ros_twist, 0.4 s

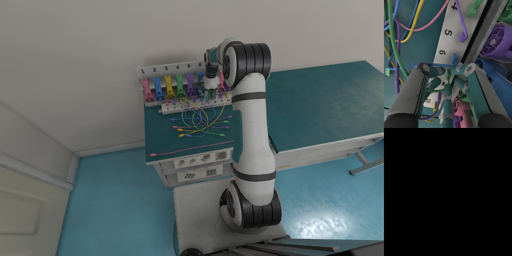R 691 -45 64, -1 0 -100, 82 -57 0, 31, tips 0 -23 147, 23 -7 147, 14 19 147, -14 19 147, -23 -7 147. Base. Head -10 56. Camera 14 174 756, 55 -10 -83, -17 -99 0

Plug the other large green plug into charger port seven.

twist: {linear: {x: -0.012, y: 0.000, z: 0.149}, angular: {x: 0.00, y: 0.00, z: 0.00}}
gripper: {position: 0.042}
thumb: {thumb_x: 0.000, thumb_y: -0.011, thumb_z: -0.001}
index: {index_x: 0.010, index_y: -0.002, index_z: 0.001}
middle: {middle_x: 0.007, middle_y: 0.010, middle_z: -0.001}
ring: {ring_x: -0.007, ring_y: 0.008, ring_z: -0.001}
little: {little_x: -0.011, little_y: -0.002, little_z: 0.001}
cmd_vel: {linear: {x: 0.000, y: 0.000}, angular: {z: 0.000}}
head: {pan: 0.00, tilt: 0.00}
